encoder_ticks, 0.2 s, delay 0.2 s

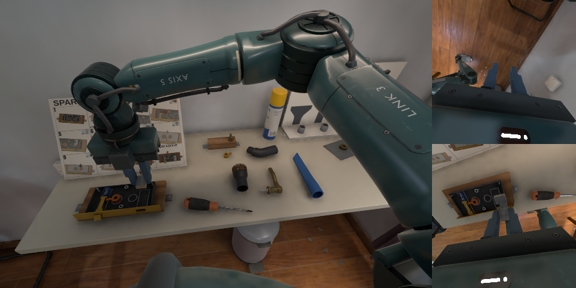R joints 107 1 -101 87 -73 81 91, 402 77 116, 0 0 -100, -13 -99 0, 20. L joints 96 90 -89 90 90 -97 95, 371 557 112, 0 1 -100, 100 7 0, 26. Torso joints 253. Base. Head -14 41. Camera 111 -21 442, 73 -19 -66, -25 -97 0
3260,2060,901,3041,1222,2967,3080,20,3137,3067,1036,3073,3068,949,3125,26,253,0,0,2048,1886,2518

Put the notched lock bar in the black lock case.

3260,2061,902,3041,1222,2967,3080,0,3138,3067,1036,3074,3067,948,3126,26,253,0,19,2056,1886,2518
